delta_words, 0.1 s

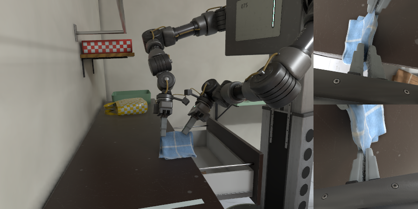R 14 287 820, -10 93 -36, 12 -35 -93, 2. L 102 285 830, -61 72 -34, -12 35 93, 8. Base. Camera 1162, -1 20 98, 100 4 0

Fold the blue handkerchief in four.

R left 3 down 11 away 14 tipnear 2 tipright 1 open 1 L left 2 down 12 away 14 tipnear 2 tipright 1 close 2 B500500500
